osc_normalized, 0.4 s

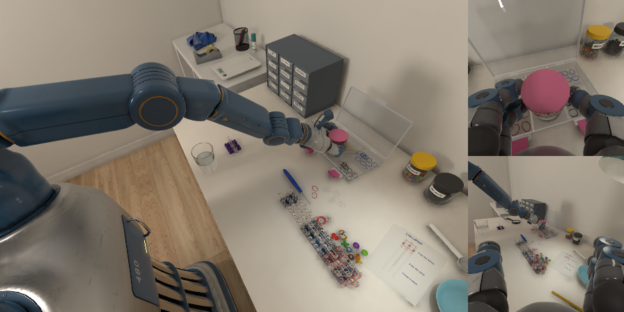R 478 -357 253, 61 79 -7, 79 -61 4, 115, tips 0 -72 116, 15 70 117, -15 70 117. L 782 76 88, 84 -18 -51, -22 -98 -1, 47, tips 0 35 116, 15 -34 117, -15 -34 117. Camera 367 -271 622, 18 64 -75, 89 -43 -15

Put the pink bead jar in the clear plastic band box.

[0.000, 0.000, 0.000, 0.000, 0.000, 0.000, -1.00, 0.000, 0.000, 0.000, 0.000, 0.000, 0.000, 0.000, 0.000, 0.000, -0.001, -0.002, -0.138, 0.000, 0.000, 0.000, 0.44, 0.000, 0.000, 0.000, 0.000, 0.000, 0.000, 0.000, 0.000, 0.000]
